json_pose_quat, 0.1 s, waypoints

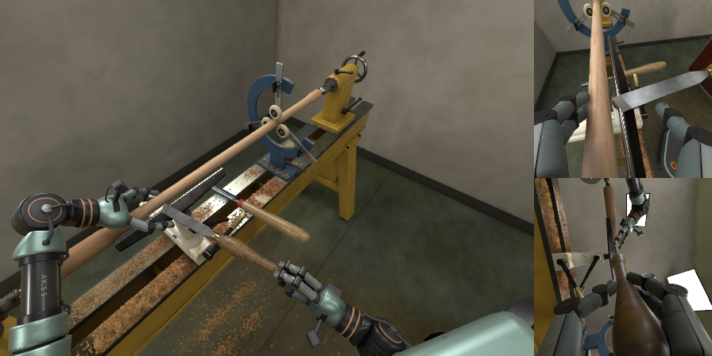R 341 -117 1116, 75 64 14, -9 -11 99, 12, tips 0 -15 143, 12 12 144, -12 16 146. L 585 131 1136, 31 -72 -62, -93 -35 -6, 90, tips 0 54 146, 12 -53 146, -12 -53 146. Base. Head -17 46. Camera 132 -21 1659, 66 -21 -72, -29 -96 0
{"right": {"position": [0.341, -0.117, 1.116], "rotation": [0.308, 0.282, 0.590, 0.691], "gripper": 0.012, "thumb": [0.000, -0.015, 0.143], "index": [0.012, 0.012, 0.144], "middle": [-0.012, 0.016, 0.146]}, "left": {"position": [0.585, 0.131, 1.136], "rotation": [0.224, 0.732, -0.523, 0.375], "gripper": 0.090, "thumb": [0.000, 0.054, 0.146], "index": [0.012, -0.053, 0.146], "middle": [-0.012, -0.053, 0.146]}, "base": [0.000, 0.000, 0.000], "head": [-0.299, 0.801]}

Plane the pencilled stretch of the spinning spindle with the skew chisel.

{"right": {"position": [0.338, -0.118, 1.116], "rotation": [0.310, 0.280, 0.586, 0.694], "gripper": 0.000, "thumb": [0.000, 0.006, 0.133], "index": [0.012, -0.002, 0.138], "middle": [-0.012, -0.004, 0.137]}, "left": {"position": [0.583, 0.130, 1.132], "rotation": [0.234, 0.734, -0.523, 0.364], "gripper": 0.076, "thumb": [0.000, 0.057, 0.146], "index": [0.012, -0.055, 0.146], "middle": [-0.012, -0.028, 0.146]}, "base": [0.000, 0.000, -0.001], "head": [-0.308, 0.796]}
